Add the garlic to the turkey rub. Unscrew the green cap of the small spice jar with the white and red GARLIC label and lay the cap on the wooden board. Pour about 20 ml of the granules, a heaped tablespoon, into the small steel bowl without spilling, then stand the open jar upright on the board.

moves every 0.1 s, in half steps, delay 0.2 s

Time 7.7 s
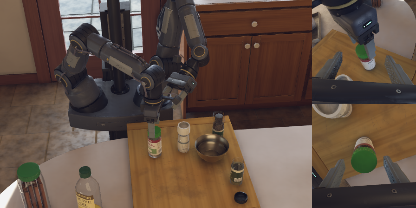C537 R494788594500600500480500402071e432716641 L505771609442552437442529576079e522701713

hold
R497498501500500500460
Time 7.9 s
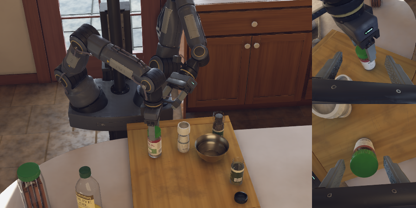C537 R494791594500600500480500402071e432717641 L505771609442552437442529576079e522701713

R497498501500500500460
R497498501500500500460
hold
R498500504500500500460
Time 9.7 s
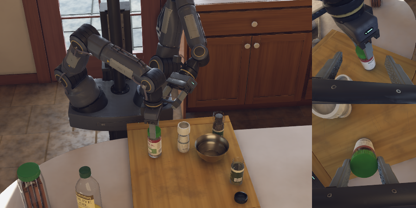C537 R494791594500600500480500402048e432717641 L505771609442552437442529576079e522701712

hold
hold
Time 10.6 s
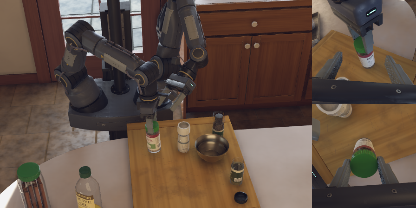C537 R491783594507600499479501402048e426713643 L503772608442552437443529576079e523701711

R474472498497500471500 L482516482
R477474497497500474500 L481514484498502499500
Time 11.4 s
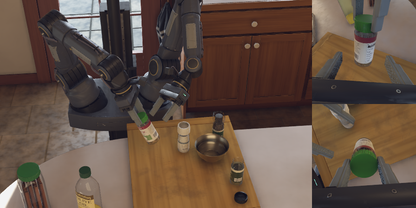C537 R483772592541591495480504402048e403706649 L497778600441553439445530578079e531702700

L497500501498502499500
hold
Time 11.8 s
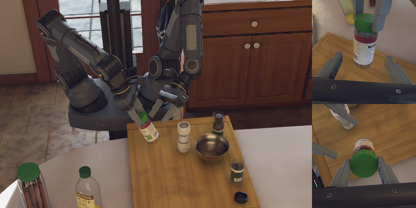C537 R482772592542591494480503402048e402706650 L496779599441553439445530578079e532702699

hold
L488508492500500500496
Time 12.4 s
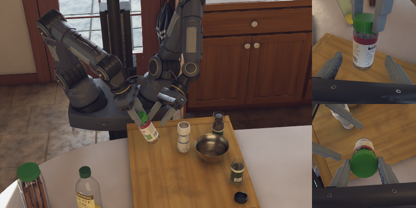C537 R482772592542591494480503402048e402706650 L494781597441553439446530578079e534703695

L471520477
L483510489
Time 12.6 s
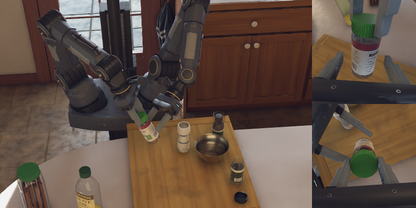C537 R482772592542591494480503402048e402706650 L489785592441552439445530578075e537704687

hold
hold
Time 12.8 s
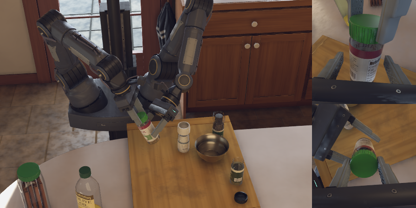C537 R482772592542591494480503402048e402706650 L486788589441552439445530578075e539706682

L499498502500500500460
L499500502500500500460
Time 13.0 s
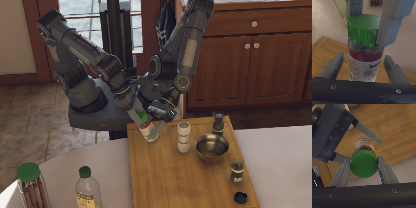C537 R482772592542591494480503402048e402706650 L485788588441552438445530578075e539706681

L499500502500500500460
hold
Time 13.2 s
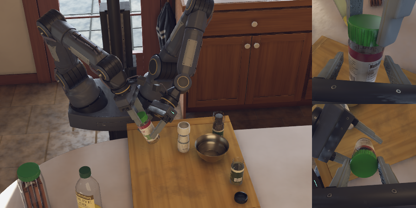C537 R482772592542591494480503402048e402706650 L485788588441552438445530578075e539706681

L499498502500500500460
L499498502500500500460
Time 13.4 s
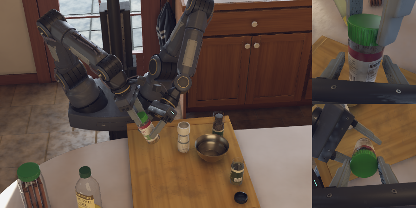C537 R482772592542591494480503402048e402706650 L485788588441552439445530578062e539706680

L499498502500500500490
L499498502500500500490
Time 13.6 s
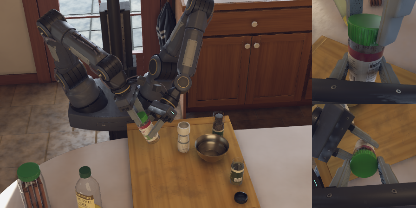C537 R482772592542591495480503402048e402706650 L485788588441552439445530578049e539706680

L499498502500500500490
hold
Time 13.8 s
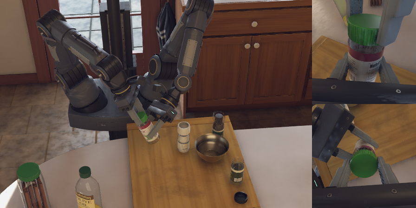C537 R482772592542591495480503402048e402706650 L485788588441552439445530578049e539706681

hold
hold
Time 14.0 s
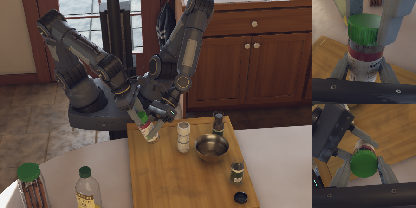C537 R482772592542591495480503402048e402706650 L485788588441552439445530578049e539706681

hold
hold
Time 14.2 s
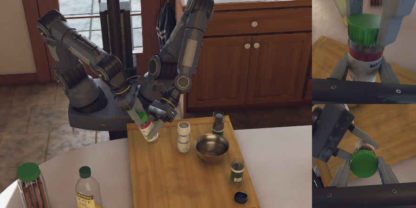C537 R482772592542591494480503402048e402706650 L485788588441552439445530578049e539706681

R497498501493486501500
R497498501486470502500
R496500503478450504500e487508487
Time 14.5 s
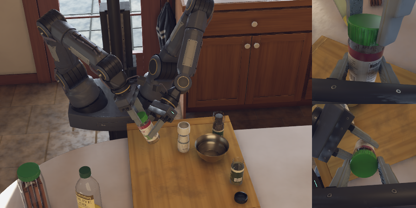C537 R482772592542591494481503402048e402706650 L486788588441552438445530578049e539706681

R496500503470434505500
R496500503462418505500
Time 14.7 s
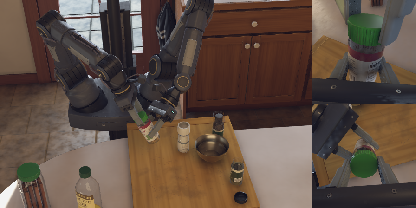C537 R483772592542590495494497400048e402706649 L486788588442552438444530577049e539706681

R496500503456408507500
R499498502454402506500
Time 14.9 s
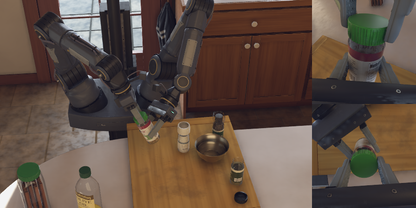C537 R482772592542591495521485403048e400707647 L485788588441552438445530578049e539706681

R499498502456404507500 L499498502500500500500
R497498501454404506500
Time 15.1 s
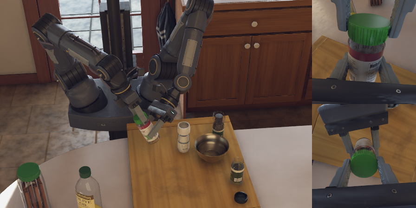C537 R482772592542591495554470422048e399708646 L485788588441552439445530578049e539706681

R499498502454402506500 L498498504
R499498502454404506500
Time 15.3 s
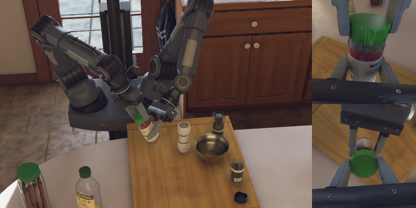C537 R482772592542591495579461453048e397709644 L485788588441552439445530578049e539706681

R499498502454402506500e482516478
R499498502454404506500
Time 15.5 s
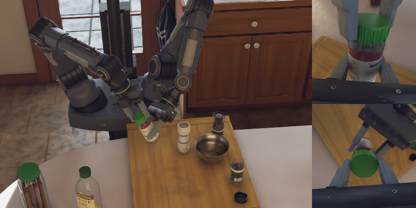C537 R482772592542591495590458492048e396710643 L486788588441552438445530578049e539706681

R499498502454404506500
R499498502454404506500
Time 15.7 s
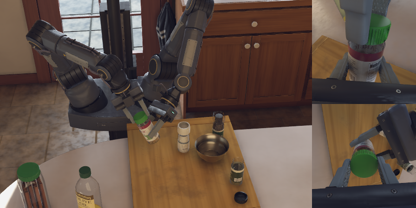C537 R482772592542591495587462532048e394712641 L486788588441552438445529578049e539706681

R499498502454402506500
R499498502454402506500
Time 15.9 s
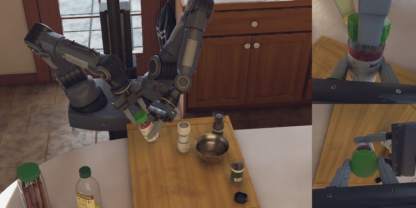C537 R482772592542591495569472567048e392713639 L486788588441552438445529578049e539706681

R499498502454402506500e487524473
R501498503455404504500
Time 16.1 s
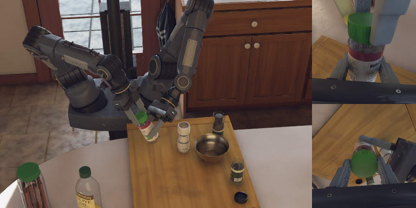C537 R482772592542591495539487591048e391715637 L486788588441552438445529578049e539706681

R499498502454402506500
R501498503454402506500
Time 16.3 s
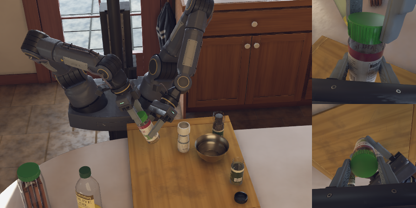C537 R482772592542591495504504600048e389717634 L486788588441552438445529578049e539706681

R501498503454402506500
R499498502454400506500
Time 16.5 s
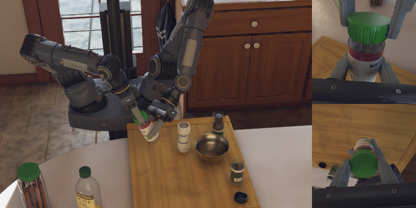C537 R482772592542591494468521592048e388720632 L485788588441552438445530578049e539706681

R499496502454402506500e491530473
R498496504454402506500
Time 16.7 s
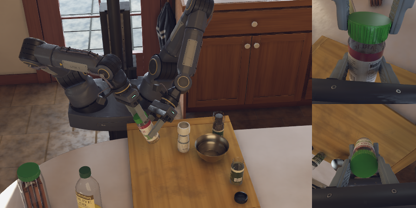C537 R482771592542591494436534569048e387722629 L486788589441552438445530578049e539706681

R498496504457404505500
R498496504462414505500
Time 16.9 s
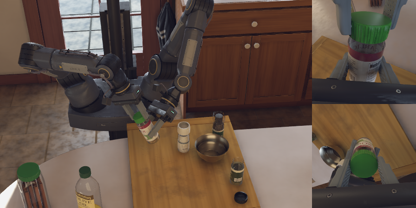C537 R482771592542591494416541535048e386725627 L485788588441552439445530578049e539706681

R498498504467430503500
R499498502474446503500
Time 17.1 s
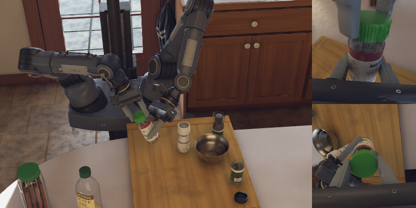C537 R482771592542591495409542497048e385728624 L485788589441552439445530578049e539706681

R498496504483462503500
R499496502492480503500
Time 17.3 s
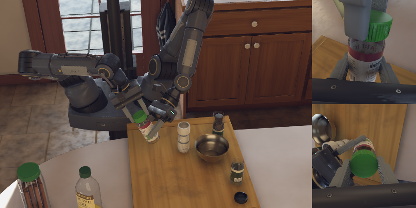C537 R482771592542590494413539470048e384730623 L485788588441552439445530578049e539706681

R499498502
hold
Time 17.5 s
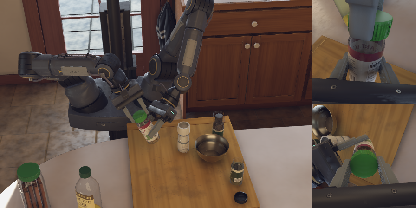C537 R482770592542591495417536458048e385731622 L485788588441552439445530578049e539706681

hold
hold
hold
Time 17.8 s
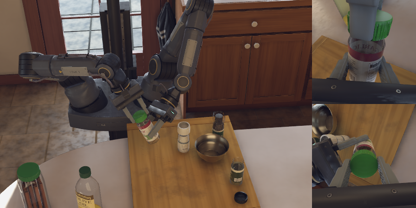C537 R482771592542591495417536457048e385731622 L485788588441552439445530578049e539706681

R500500504
hold
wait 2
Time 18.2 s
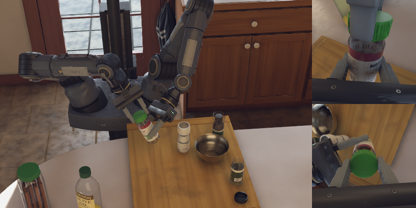C537 R482771592542591495417536457048e385731622 L485788588441552439445530578049e539706681

R491480504
R483464507e495494506
R485464508501500507500
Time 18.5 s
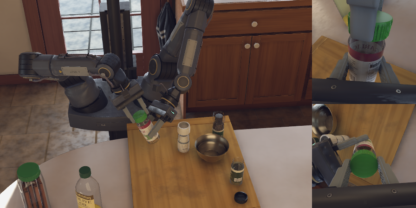C537 R482771592542591495417536457048e385731622 L485788589441552439445530578049e539706681

R490476506502500514500 L502498501
R499490506502500519500 L515492496497502496500
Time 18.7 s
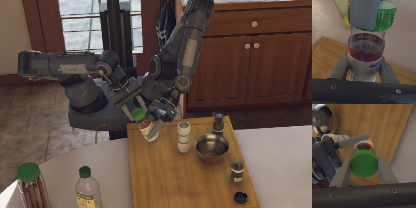C537 R480767593542591495417536457048e384730623 L485788589441552439445530578049e539706681

R503500508502500519500 L531484491494506490500
R505506507502500519500 L555474485490512484500
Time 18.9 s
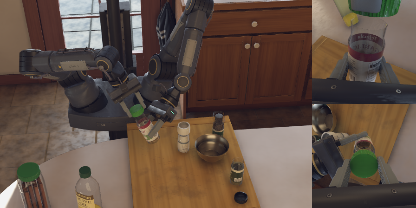C537 R479764593537593496415532458048e386729623 L486788588441552439445530578049e539706681

R505506507502500519500 L576466482488516478500
R507506508502500519500 L589464480488518474500
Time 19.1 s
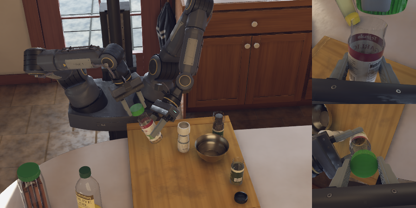C537 R479764594530595496413526458048e391728623 L489786587441553439448533579049e539705682

R505508507502500519500 L590464478488518471500
R505518507503500517500 L588468477486516470500
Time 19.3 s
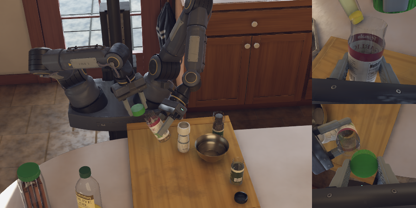C537 R480765594523597497412520458048e395727622 L497783585442555440456541580049e538705684

R505532507501500516500 L585472478485516472500
R504560504500500513500 L576480482486514470500
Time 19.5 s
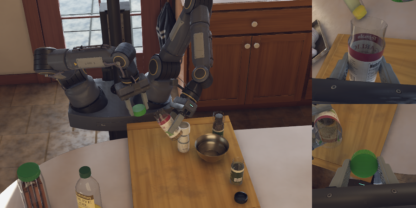C537 R481766595516599498410514458048e400727622 L508779583444558441466549581049e538705685

R503588504502500510500 L571486484485512468500
R502604505501500507500e503536472 L565490486485510468500
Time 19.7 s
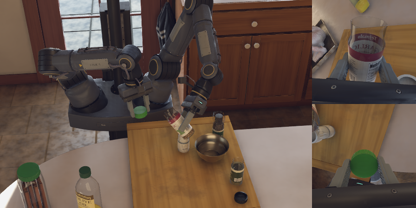C537 R482770596510600498410508458048e404728621 L517776580447561441477556579049e539705684

R502606505502500505500e504540471 L561496486487508469500
R503604504502500505500e506540474 L559500490488508467500
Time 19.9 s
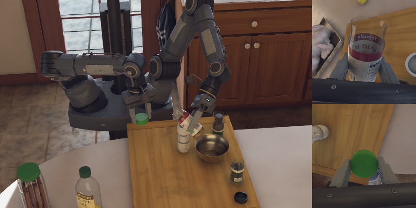C537 R482779596505600499409504458048e405731619 L526774578451564440488563577049e539705684

R501602503500500504500e510538476 L558504491489508465500
R500594504e506536479 L555508492490508466500
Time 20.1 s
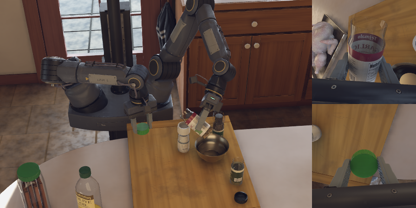C537 R483791596503600500409502458048e405735616 L533774576457567439499567574049e540705683

R498578504e505532482 L553512493493508465500
R497556501500500500500 L552516495496508464500
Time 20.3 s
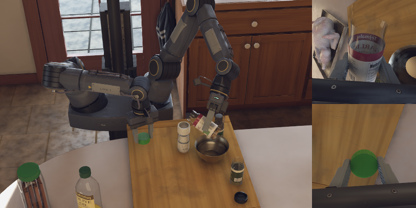C537 R483803596501600500409501458048e407739613 L540775575464569437510570571049e540706683

R497532501500500500521 L552520495496508464500
L550524498497508465500
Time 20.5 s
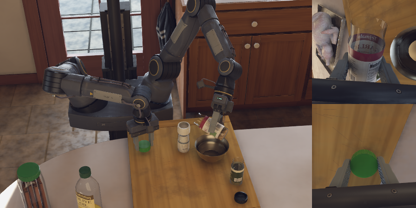C537 R483812597500600500409500458048e407743612 L546776574471572436522569569049e540706682

L549526500500508464500
L544526498502506465500
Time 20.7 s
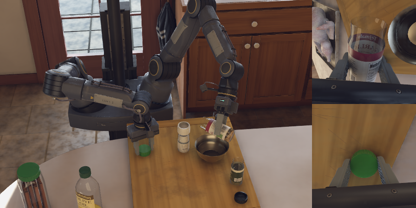C537 R483816596500600500409500458048e407744611 L552779574479574436533567567049e541706681

L541526498503506468500
R499500502 L530518502503506477500
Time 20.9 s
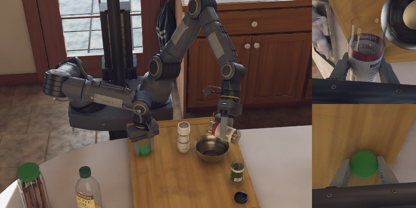C537 R483816596500600500409500458048e407744611 L557782573487576437544561565049e542707680

R499496502 L521512504502504483500
R499480502 L508504502
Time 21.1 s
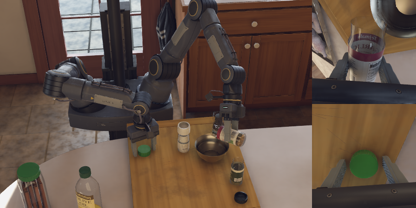C537 R483817596500600500409500458069e407744611 L562785573495578438553554565049e542707678

R497460501
R496432503
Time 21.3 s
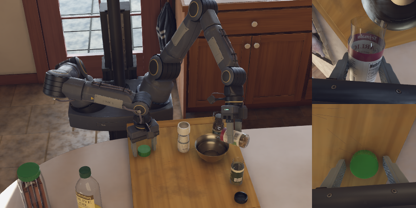C537 R483817596500600500409500458069e407744611 L565787573499579439558550564049e542708677

R496410504498500499500 L498498504
R490402506494502495500e481460524
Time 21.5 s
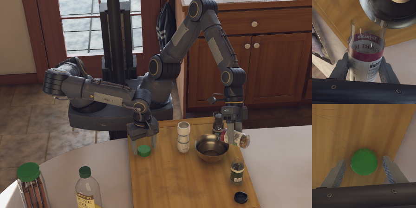C537 R483813596500600500409500458069e407743612 L565787573500579439558550564049e542708677

R480406508488504489500e463458528
R470430511481506484500
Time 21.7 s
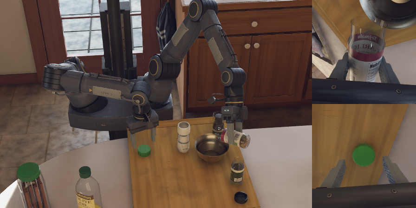C537 R483803597501600499409500458069e406738614 L565787573500579439558550565049e542708677

R463452515474508480500
R459468515472510479500
